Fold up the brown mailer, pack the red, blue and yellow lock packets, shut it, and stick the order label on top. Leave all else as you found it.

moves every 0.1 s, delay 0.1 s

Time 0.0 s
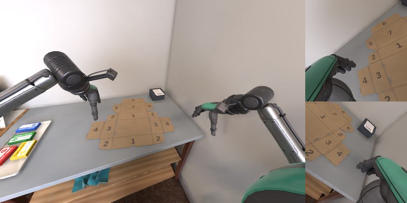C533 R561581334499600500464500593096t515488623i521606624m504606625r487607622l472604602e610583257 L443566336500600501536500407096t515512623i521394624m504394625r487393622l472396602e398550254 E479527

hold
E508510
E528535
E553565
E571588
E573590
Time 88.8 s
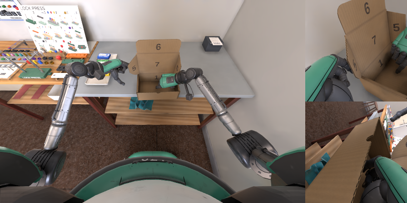C557 R517620354495588547400499493052t516502622i514593625m506543574r490541567l479539559e582591264 L468593350538590519454537419050t515497625i514408625m506456574r490460567l479461560e416593249 E500552

L534492510507496508500i503501501
Rt503492499i504499501 L530494519505497507500
Ri505497501 L525496526504498505500i502498500
Rt503494499i505495501 L518498530503499503500i501496500
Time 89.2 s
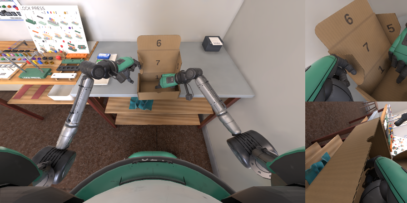C557 R517620354496588548400499493059t515497621i514598624m506543574r490541567l479539559e581591264 L480590352526592530454539420048t515497625i515413626m506456574r490460567l479461560e423595253 E500552

Ri505492502 L511500531
Ri505491502 L505501522i500494500
Rt503498500i505490502 L498501502500500499500i500494499
Rt503497500i505489502 L493502484499501499500i500493499
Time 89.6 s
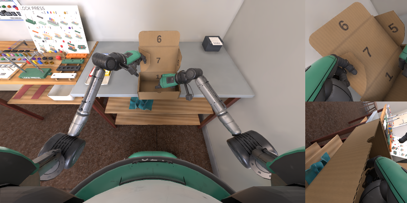C557 R517620354495588548400498493061t514494620i514598624m506543574r490541567l479539559e581591263 L484590363524592532454540421048t515497625i516413626m506456574r490460567l479461560e428593262 E500552

Rt503498500i505487502 L489502475499501499500i499494499
Ri505486502 L485503474498501498500i499495499
Rt503499500i505485502 L479504477496502496500i499497499
Ri505484502 L475505482495502496500e483500479
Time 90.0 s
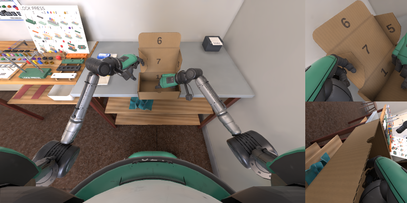C557 R516620354495588548400498493062t514493620i514597624m506543574r490541567l479539559e581591263 L479590353527591531454540421051t515497625i515406625m506456574r490460567l479461560e421594252 E500552

Rt503501500i505483502 L475505487495502496500i500501500e485498483
Ri506481502 L480505492496502497500i500503501e488498488
Rt503502501i506480502 L489503497
Ri506479502 Li500503500
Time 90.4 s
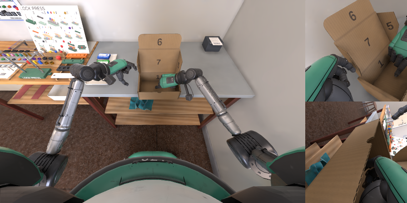C557 R516620354494588548400498493062t514493620i514596624m506543574r490541567l479539559e581591263 L470592348532591525454538420051t515497625i515407625m506456574r490460567l479461560e416594247 E500552

Rt503503501i506478502
Ri505478502
Rt502504501i505480501
Rt501504501
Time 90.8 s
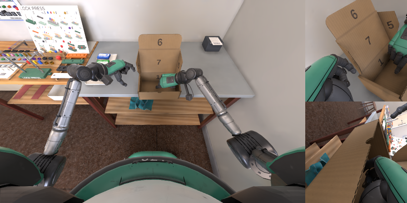C557 R516620354494588548400497493057t516495621i515591626m506543574r490541567l479539559e581591263 L470592347532591525454538420049t515497625i515410625m506456574r490460567l479461560e416594247 E500552

Rt501504501
Rt501503500i505487500
Rt501503500i505489500 L502501502
Rt501503500 L510502504499502500500
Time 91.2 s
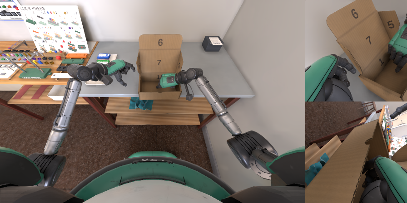C557 R516620354494588548400497493051t515498622i515586626m506543574r490541567l479539559e581591263 L470592347532591525454538420049t515497625i515410625m506456574r490460567l479461560e416594247 E500552

Rt501503500i505490500 L519503507499504500500
Rt502503501i505491501 L526502509501503502500
Rt503503501i505492501 L528499510504500504500
Ri505493501 L527495514505498505500
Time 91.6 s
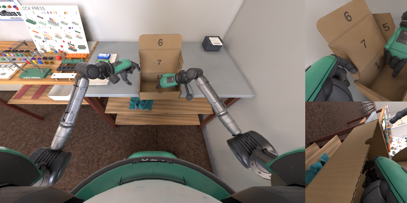C557 R517620354494588548400497493049t515501623i516587626m506543574r490541567l479539559e581591263 L479592350531592525450538422049t515497625i515411625m506456574r490460567l479461560e420594252 E500552

Rt503502501 L523494519505497504500i500498500
Rt504501501i504494501 L518496524504497503500
Rt504501500 L515497526
Rt503502500i504495501 L510499527501499501500
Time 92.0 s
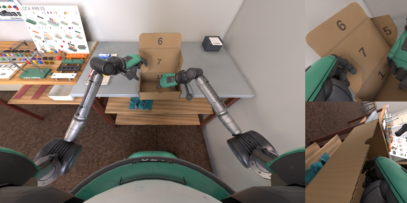C557 R517620354495588548400498493048t516502623i516587626m506543574r490541567l479539559e581591264 L487590359526592531451540422048t515497625i515412625m506456574r490460567l479461560e427594260 E500552

L506501525i499496500
Rt503503500i504496500 L503501517501500500500i499495500
Ri504496500 L500501507
Ri504496500 L496502494i500494500
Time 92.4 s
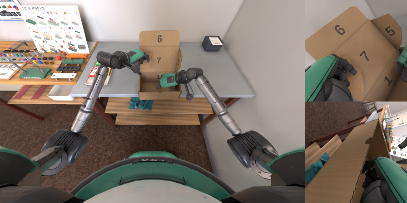C557 R517620354495588548400498493047t516503623i515588626m506543574r490541567l479539559e581591264 L488590365525591532451541423048t515497625i515412626m506456574r490460567l479461560e429592265 E500552

Rt503503501i504496501 L492503484498500499500i500494499
Ri504496501 L489504477497501499500
Ri504497501 L486504475497501499500
L480505477497502498500
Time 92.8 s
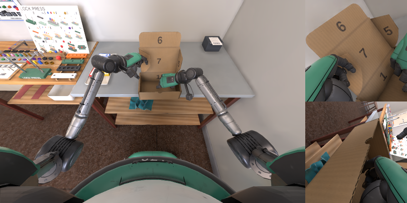C557 R517620354496588548400499493047t516504624i515589625m506543574r490541567l479539559e581591264 L485590357526592530451540423051t515497625i515407625m506456574r490460567l479461560e426593260 E500552

Ri504498501 L474506481495502496500e482501478
L473506487495503495500i500501500
Ri504499501 L476506492495503496500i500502500
L485504497i500503501
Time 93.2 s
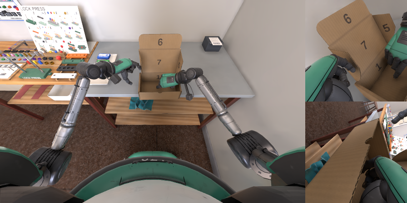C557 R517620354496588548400499493047t516504624i515589626m506543574r490541567l479539559e581591264 L475592349533591524450538422051t515497625i515407625m506456574r490460567l479461560e417594250 E500552

L494502500
Rt503503501i504500501 Li500502500
Ri504500500
Ri504500500
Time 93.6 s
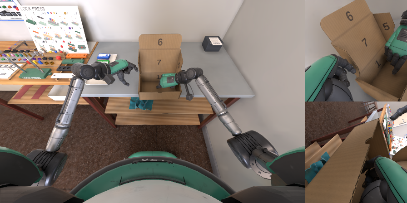C557 R517620354496588548400499494047t515504624i515589626m506543574r490541567l479539559e581591264 L473593348533591523450538422049t515497625i515410625m506456574r490460567l479461560e416593249 E500552

Ri504501500 L500501502t500499500i500501500
L499492500501496501500t500494500i500507500
Rt503502500 L498479496503492503500t500489500i500512500
L499464493506487506500t500489500i500512500
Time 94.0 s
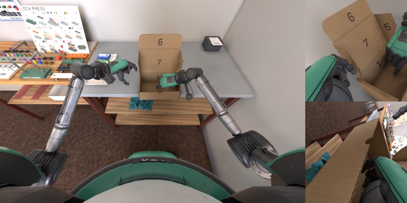C557 R517620354496588548400499494047t516504624i515589625m506543574r490541567l479539559e581591264 L473590348532591525452538421044t515495625i515414625m506456574r490460567l479461560e416593249 E500552

Rt503501500i503501500 L501453493507483508500t500490500i500512500
L510448503506481507500t500490500i500505500e523500531
Ri503502501 L522449515503480504500i500505500
L532454526501481502500t500496499i501507499m500500499r500500499l500500499
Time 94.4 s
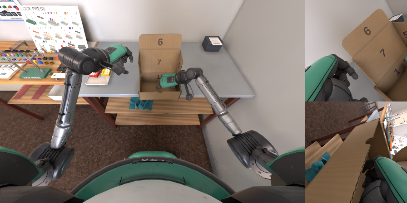C557 R517620355496588548400499494047t515504624i515589625m506543574r490541567l479539559e581591264 L475571347516591539468542415025t515482625i515426625m506456574r490460567l479461560e421594254 E500552

Rt503501501 L537457531500482501500t500501500i500501500m500501500l500499500e535471564
L539460532500484501500t500496499i500504499m499500500l501500500e520456564
Rt503500501i504503500 L537462532500484500500t501485497i501513497m500500498r500500498l500500498e511444561
L531472530500485500500t500499500i500501500m500499500r501500500l500501500e510446548
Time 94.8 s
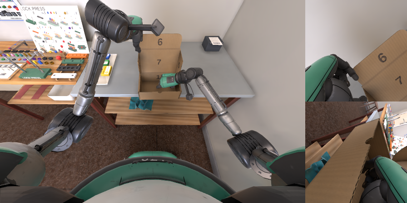C557 R517620354496588548400499494046t515505625i515589626m506543574r490541567l479539559e581591264 L489553358505591542490542410020t515478624i515430625m506457574r490460566l479461559e434583280 E500552

Rt503499500 L525485527500487500500i499495501m500500501r500500501l500500501e510456533
Ri504504500 L516503522500493500500i499491502r500500501e502474516
L507518516e495493503
Rt503498500 L500526512500500500500e493506495
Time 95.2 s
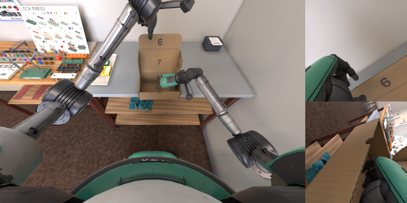C557 R517620354496588548400499494046t515505625i515590626m506543574r490541567l479539559e581591264 L497549368498591542504542409020t515478624i515429625m506457574r490460566l479461560e437565295 E500552

L499526509e495510494
Rt503497500i505504500 L500518507
Ri505505500
hold
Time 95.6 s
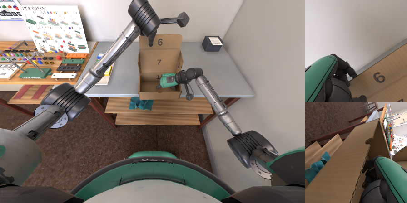C557 R517620354496588548400499494047t515504624i515589625m506543574r490541567l479539559e581591264 L498557370498591542504542409021t515479624i515428625m506457574r490460566l479461560e435567293 E500552

L500502502
Ri504505500
hold
Ri504505500 Lt500496500i500504500
Lt500495500i500505500
